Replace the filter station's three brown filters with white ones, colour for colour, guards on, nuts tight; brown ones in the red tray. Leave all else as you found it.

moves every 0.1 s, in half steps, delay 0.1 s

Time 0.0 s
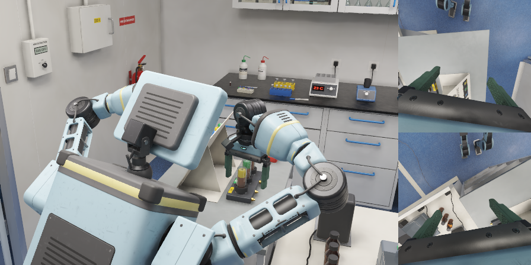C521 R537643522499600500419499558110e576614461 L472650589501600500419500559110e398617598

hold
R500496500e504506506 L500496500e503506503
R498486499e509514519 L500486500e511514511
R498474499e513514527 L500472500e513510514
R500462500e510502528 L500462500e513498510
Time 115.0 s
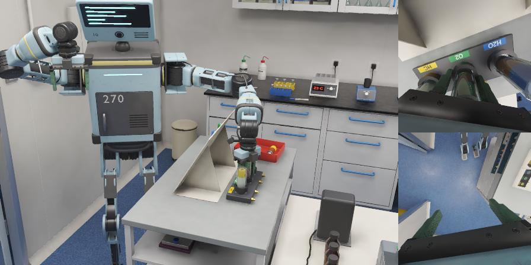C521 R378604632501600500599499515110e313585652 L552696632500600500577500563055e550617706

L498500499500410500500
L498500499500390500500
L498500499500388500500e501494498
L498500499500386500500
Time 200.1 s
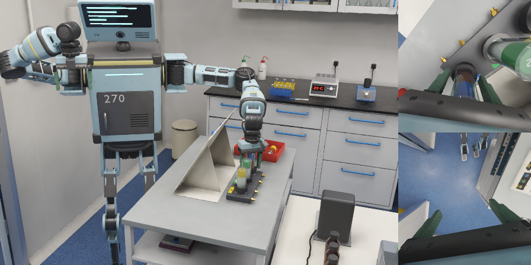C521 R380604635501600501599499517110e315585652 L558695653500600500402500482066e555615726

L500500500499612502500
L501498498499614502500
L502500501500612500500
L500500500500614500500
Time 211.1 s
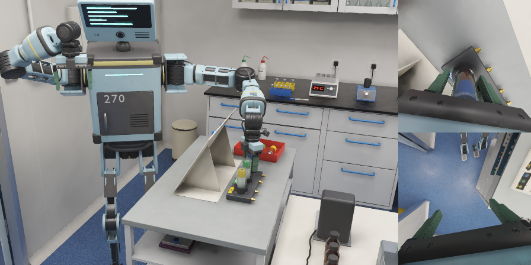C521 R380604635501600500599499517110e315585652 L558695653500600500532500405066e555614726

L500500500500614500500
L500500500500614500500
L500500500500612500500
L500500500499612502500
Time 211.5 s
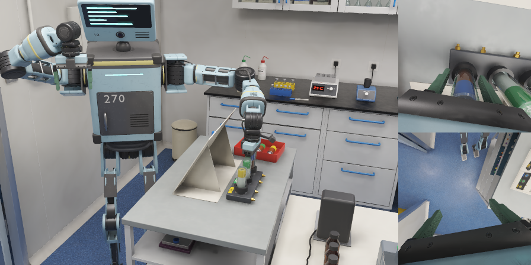C521 R380604635501600500599499517110e315585652 L558695653500600500440500420066e555614726

L500500500499612502500e500496496
L500500500500614500500
L501498498500612500500
L500500500500612500500
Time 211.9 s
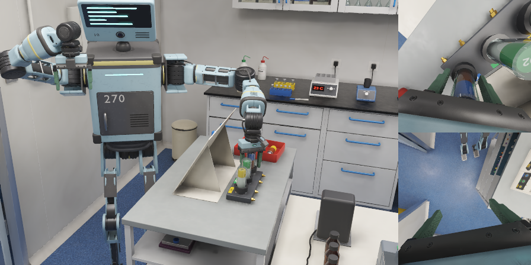C521 R380604635501600500599499517110e315585652 L558695653500600500402500482066e555614726

L500500500499614502500
L500500500499612502500
L500500500500612500500e500496496
L500502500500612500500
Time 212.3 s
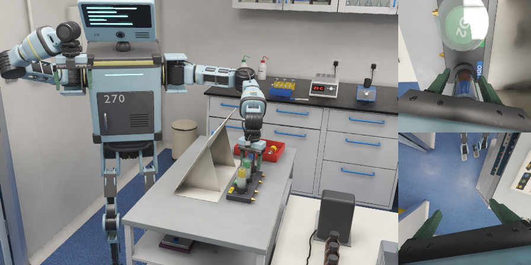C521 R380604635501600501599499517110e315585652 L558694653500600500422500563066e555615726

L501500498499612502500
L500500500502612501500
L500500500500614500500
L500500500499614502500e500496500
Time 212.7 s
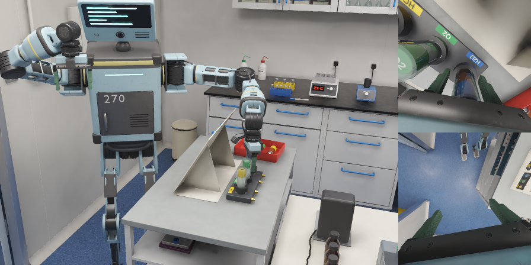C521 R380604635501600501599499517110e315585652 L558695653500600500496500600066e555615726

L500500500500612500500
L501498498500604500500
L499502502502566501500
L500500500500522500480
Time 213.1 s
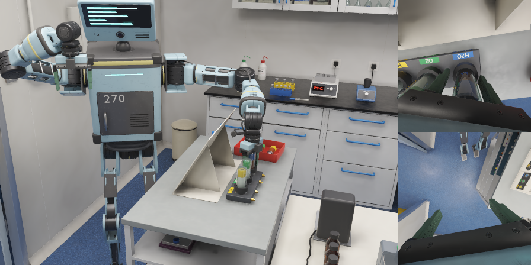C521 R380604635501600501599499517110e315585652 L558695653500600500576500565066e555615726

hold
hold
hold
L498500499499492502500
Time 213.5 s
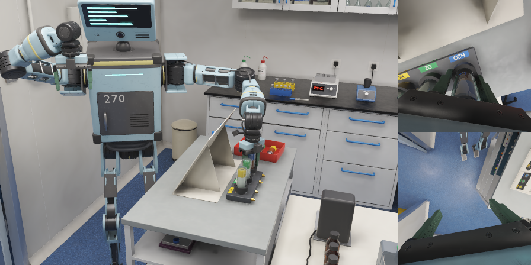C521 R381604635501600501599499517110e315585652 L559695653501600500578499562055e555615726

L498500499500454500500
L498500499500412500500
L498500499500394500500e499494497
L498500499500388500500
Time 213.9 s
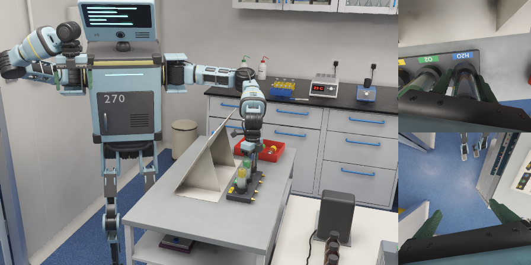C521 R381604635501600500599499517110e315585652 L559695653500600500553500585055e555615726

L498500499500390500500
L498500499501388498500
L498500499501388498500
L499500497501390498500
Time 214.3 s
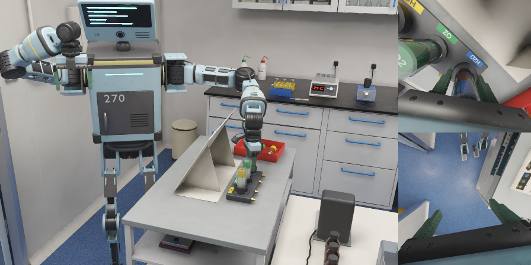C521 R381604635501600501599499517110e315585653 L559695653500600500472500596055e555614726

L499500497501390498500e500494500
L499500497501390498500
L499500497501390498500
L499500497499388497500
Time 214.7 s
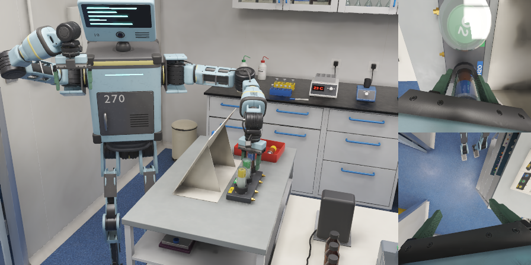C521 R380604635501600501599499517110e315585652 L559695653500600501410499544055e555614725

L499500497499388497500
L499500497499390497500e499494497
L499500497501390498500
L499500497501390498500
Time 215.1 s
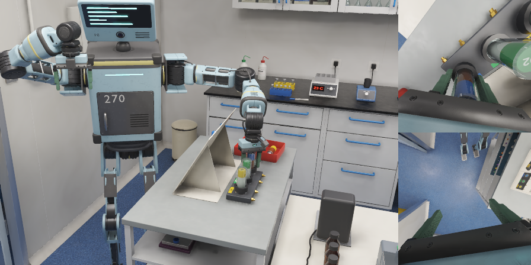C521 R381604635501600500599499517110e315585652 L558694653499600500407499463055e555614726

L499500497502388496500
L499500497502390496500
L499500497502390496500
L499498497503390499500e500494496
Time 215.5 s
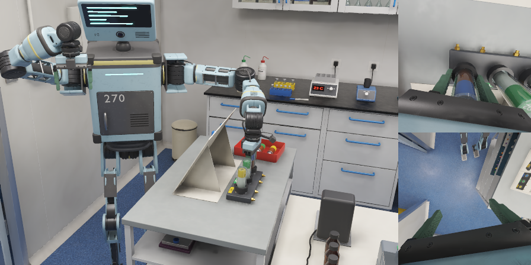C521 R381604635501600501599499517110e315585653 L558694653499600499465499406055e555614726

L499498497503388499500
L499498497503388499500
L499498497502390501500
L499500497502398501500
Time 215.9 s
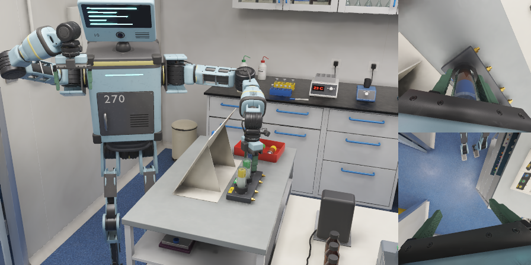C521 R380604635501600500599499517110e315585652 L558694653501600499547499412055e556614726

L498500499500438500500
L498500499498478499511
hold
hold
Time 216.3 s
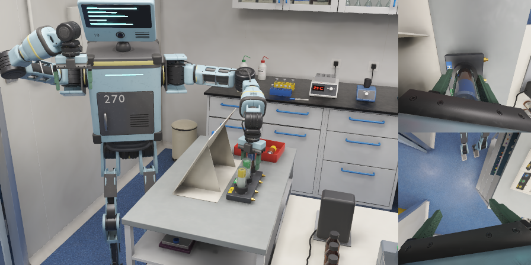C521 R380604635501600500599499517110e315585652 L558694653500600500583500444063e555614726

hold
hold
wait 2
L502492501500528500500e500492500
L503484503500552500500
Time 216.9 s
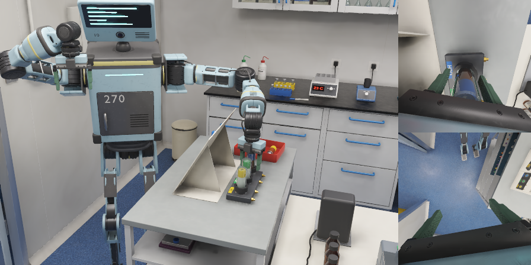C521 R380604635501600501599499517110e315585652 L558694653500600500582500442066e556614726

L502488501500540500500
hold
hold
hold
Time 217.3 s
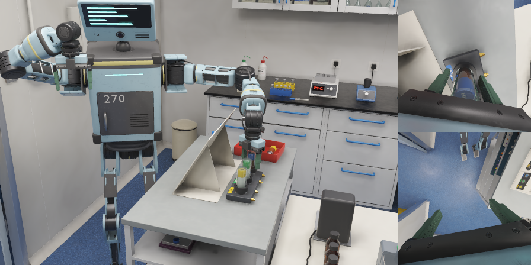C521 R380604635501600501599499517110e315585652 L559692653500600500566499425066e556613727

L500498500
hold
hold
hold
L500500500500500500462
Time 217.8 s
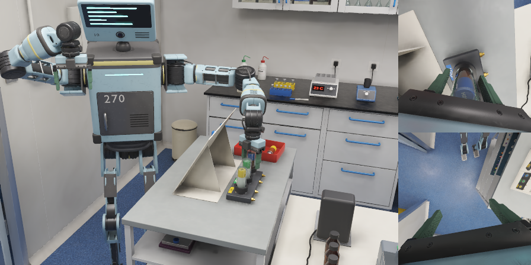C521 R380604635501600500599499517110e315585652 L559692653500600500566499425066e556613727

hold
hold
hold
hold
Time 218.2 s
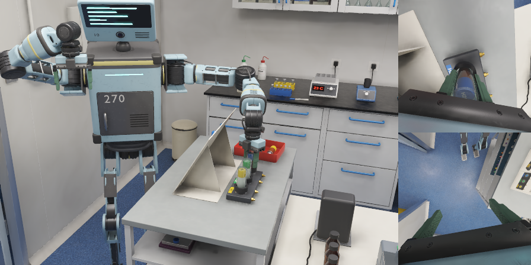C521 R380604635501600500599499517110e315585652 L559692653500600500566499425039e556613727

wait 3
L500492500
L500484500
hold
L500496500
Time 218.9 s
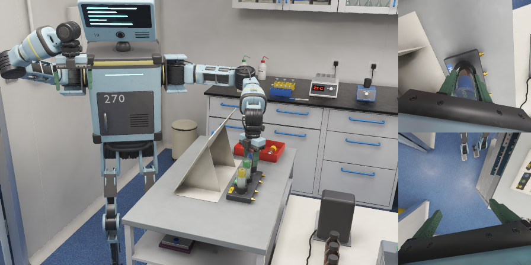C521 R380604635501600500599499517110e315585652 L559690653500600500566499425039e556613727

hold
hold
L498480499
L498460499
L500440500
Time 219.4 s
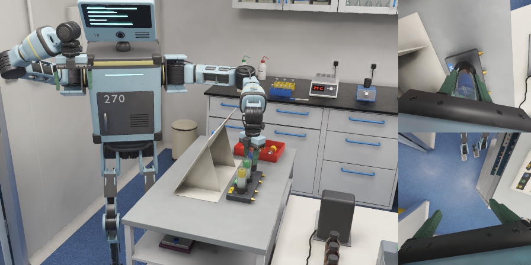C521 R381604635501600501599499517110e315585652 L559687653501600499566499425039e556612728

L500428500
L500422500
L500428500502500501500
L501442498
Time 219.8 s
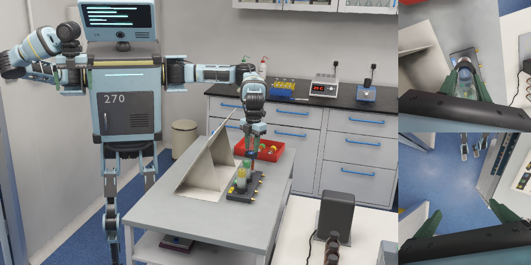C521 R380604635501600501599499517110e315585652 L559671653500600499566499425039e556610730

L501462498
L500480500
hold
hold
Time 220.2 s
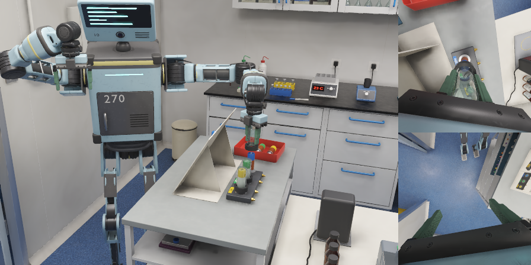C521 R380604635501600501599499517110e315585652 L559664653500600500566500425039e556608730

hold
L509500521
L521502543
L532514563
L534534573
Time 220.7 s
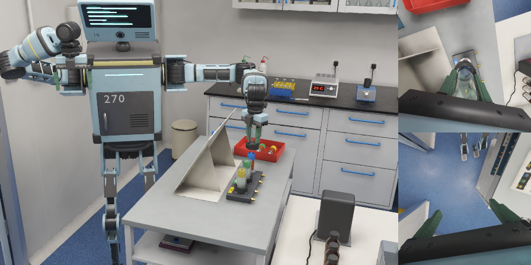C521 R380604635501600501599499517110e315585652 L561664657500600500566500425039e557609735

L528562562
L521586543
L514598530
L511598524
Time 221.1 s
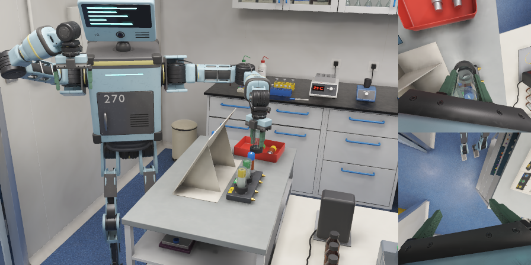C521 R380604635501600500599499517110e315585652 L567677670500600500566500425039e557613746

L510588522
L508574516
L504554510
L502534505
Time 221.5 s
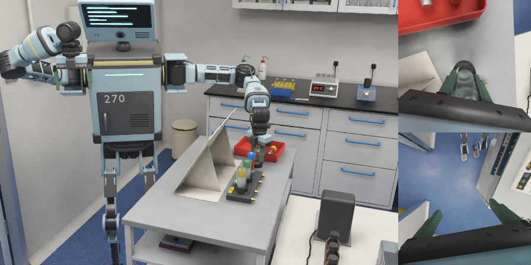C521 R380604635501600500599499517110e315585652 L569697675500600500566500425039e557615746

L499520502
L500514500500500500527
hold
hold
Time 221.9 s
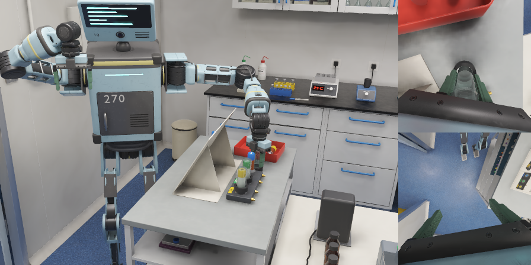C521 R380604635501600500599499517110e315585652 L569703676500600500566500425039e557616745

hold
hold
hold
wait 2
L500480500
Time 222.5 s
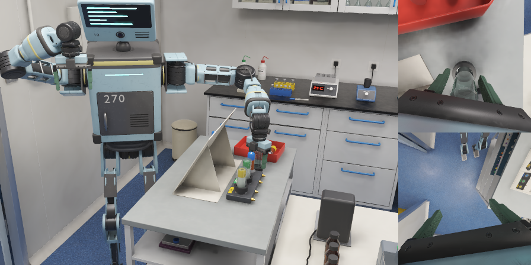C521 R380604635501600501599499517110e315585652 L569703675500600500566500425066e557616745

L500456500
L498432499
L498418499
L499418497
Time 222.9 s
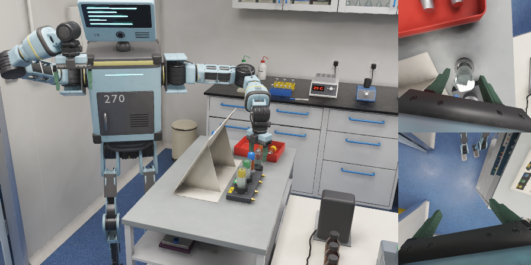C521 R380604635501600501599499517110e315585652 L569692676500600500566500425066e557615748

L498426495500500500496
L490436478
L480446459500500500492
L471462436
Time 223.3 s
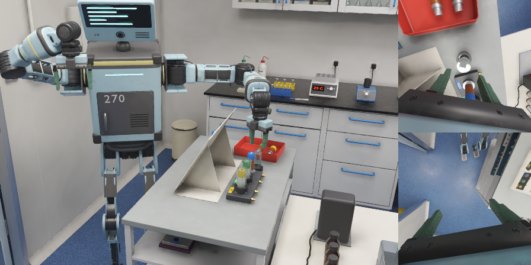C521 R380604635501600500599499517110e315585652 L568676672500600499566499425056e557613750

L464478422502500501496
L463492424
L470500437e493490439
L481510462
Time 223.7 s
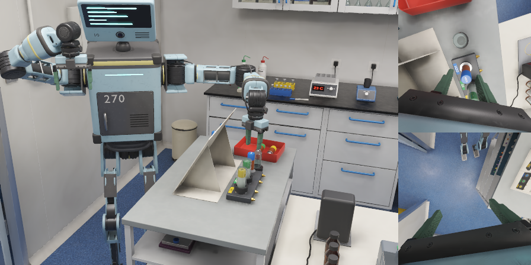C521 R380604635501600501599499517110e315585652 L560672657500600500566500425052e557612735

L493516482
L498514495
hold
hold
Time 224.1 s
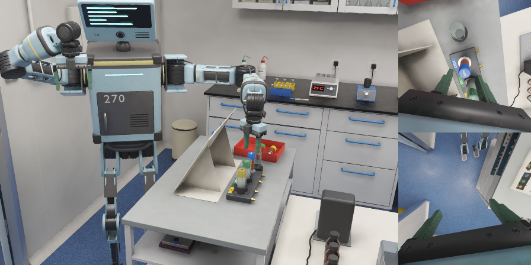C521 R380604635501600500599499517110e315585652 L559674653500600500566500425052e556611730

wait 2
L500518500
L500536500
L500546500
L500546500
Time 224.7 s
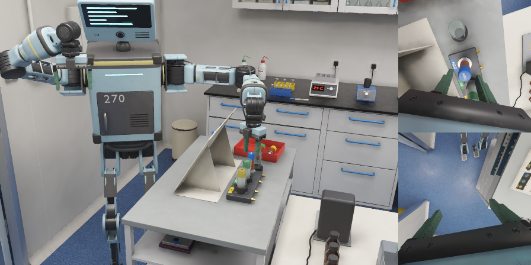C521 R380604635501600501599499517110e315585652 L558679653500600500566500425052e556612729

L499536502
L499522502
L500508500
hold
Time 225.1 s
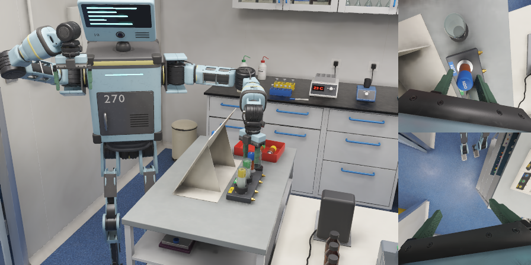C521 R380604635501600500599499517110e315585652 L558686653500600500566500425052e556614728

L500500500
L500500500500500500470
hold
hold
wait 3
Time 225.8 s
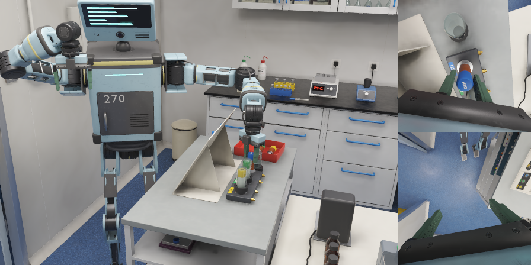C521 R380604635501600500599499517110e315585652 L558686653500600500566500425033e556614728

hold
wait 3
L500476500
L500450500
L500432500
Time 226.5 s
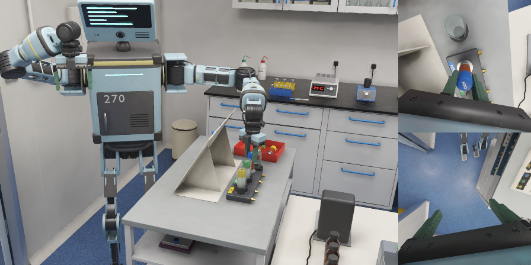C521 R381604635501600501599499517110e315585652 L559682653500600500566500425030e556613729

L497420501
L497408503
L494402504
L493404506e500474506
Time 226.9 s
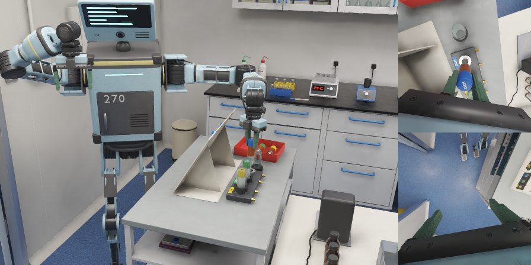C521 R380604635501600500599499517110e315585652 L558667653500600500566500425030e556611731

L493416506
L497438503
L497464501
L500486500
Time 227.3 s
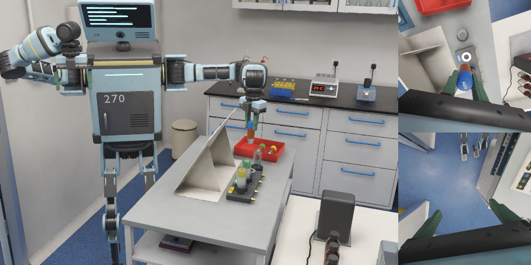C521 R380604635501600501599499517110e315585652 L557648655500600500566500425030e556606731

L500496500
hold
hold
B499500501
B495502509
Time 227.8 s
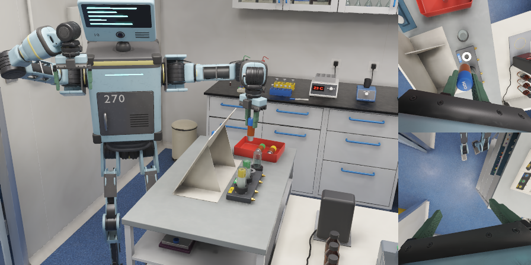C521 R380604635501600500599499517110e315585652 L557647655500600500566500425030e556606731

B487504525
B477506542
B469508555
B465510562
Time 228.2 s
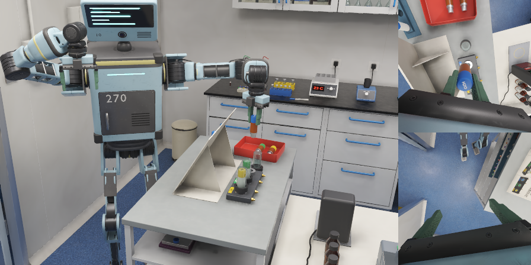C521 R388604637501600501597499524110e322585651 L563647670500600501571500430030e557606746

B464510564
B466508560
B471507552
B479506539
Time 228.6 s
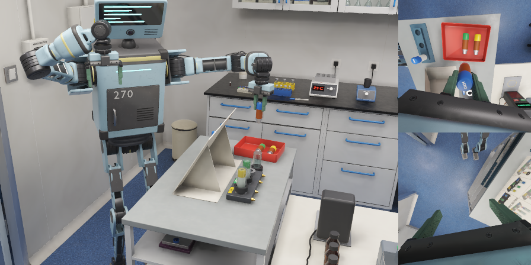C521 R409604652500600501591499542110e340585652 L574647717500600500583500444030e553606790

B489503522
hold
hold
hold
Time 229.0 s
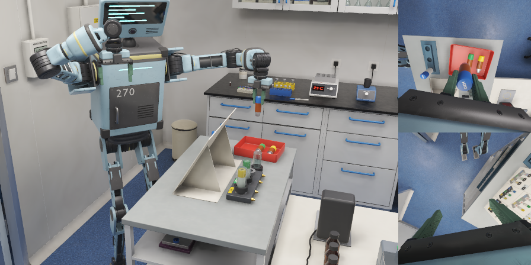C521 R416603659501600500587499549110e348585653 L575647736500600499587500451030e549606807

hold
hold
hold
hold
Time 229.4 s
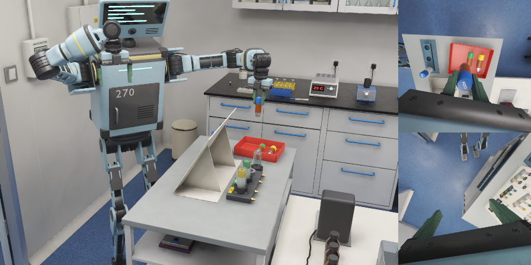C521 R415604658501600501587499549110e348585653 L575647735500600500587500451030e550606806

hold
hold
hold
L496512498503540497500
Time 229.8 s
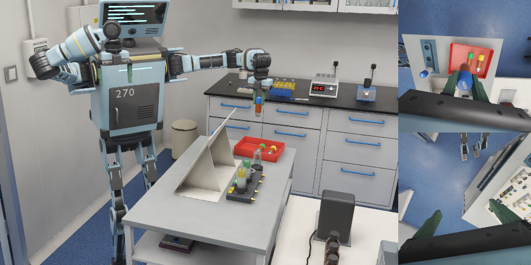C521 R415604658501600501587499549110e348585653 L575647735500600500587500451030e550606806

L492524494508582492500
L490530492509596489500
L490528492507596488500
L490528492505598489500
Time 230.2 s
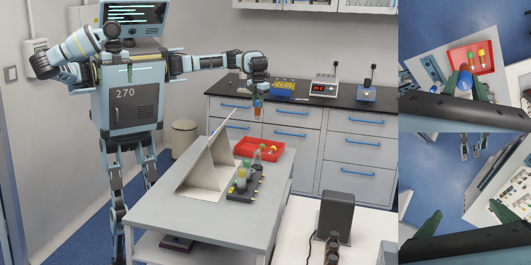C521 R416604658501600501587499549110e348585653 L574652734508600504546500411030e550607806

L489528489503598488500
L490528487499598487500
L490528487497596488500
L488528486494598489500
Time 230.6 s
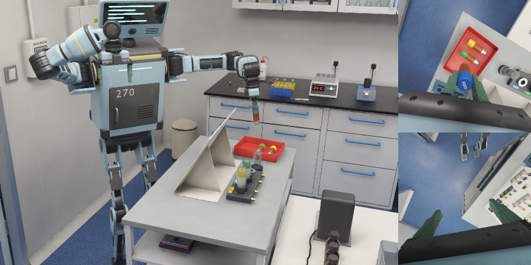C521 R415604658501600501587499549110e348585653 L572658731517598497483500401030e549609809

L487528486491598490500
L485526485489598491500
L483526484488596493500
L482526486487594495500
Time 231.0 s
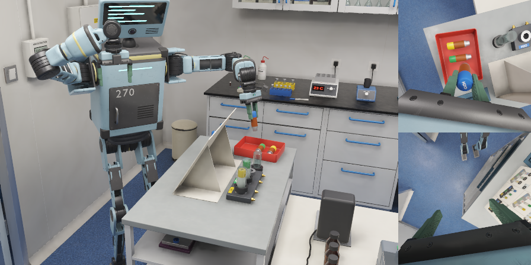C521 R415604658501600501587499549110e348585653 L569665728515596476415500447030e547612818

L481526488486590496500
L481526490487588499500
L482530490488586502500
L484530491488572502500e506500485
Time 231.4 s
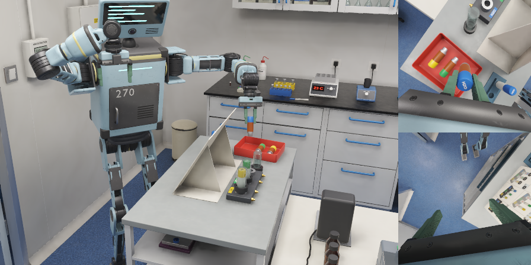C521 R415604658501600501587499549110e348585653 L565670725499593463400500503030e546613820

L489528495492550503500e506494485
L494518498496528500500e503498488
L497510501498510499500
hold
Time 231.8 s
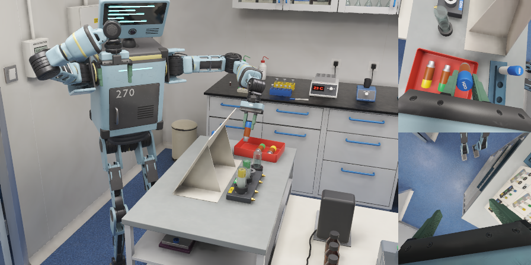C521 R416604658501600501587499549110e348585653 L563676724482591462409500542030e547613817

hold
hold
hold
L497520501500500500505
